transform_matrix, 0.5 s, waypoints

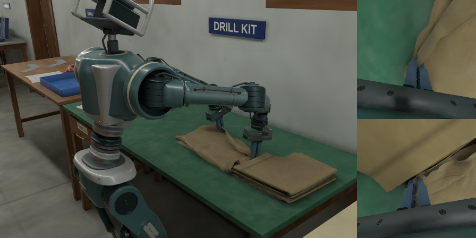R 516 -225 836, -14 0 -99, -94 31 13, 7. L 623 98 833, 27 -1 -96, -96 4 -27, 3. Base. Camera -523 -1151 1519, 54 76 -35, 81 -59 -4
right matrix: -0.307 -0.941 -0.141 0.516 -0.951 0.310 -0.003 -0.225 0.047 0.133 -0.990 0.836; gripper: 0.007
left matrix: -0.038 -0.963 0.267 0.623 -0.999 0.038 -0.007 0.098 -0.004 -0.267 -0.964 0.833; gripper: 0.003
base: 0.000 0.000 0.000

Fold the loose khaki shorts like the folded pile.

right matrix: -0.307 -0.941 -0.141 0.520 -0.951 0.310 -0.004 -0.226 0.048 0.133 -0.990 0.835; gripper: 0.027
left matrix: -0.038 -0.963 0.268 0.627 -0.999 0.038 -0.007 0.098 -0.004 -0.268 -0.963 0.833; gripper: 0.027
base: 0.000 -0.001 0.000
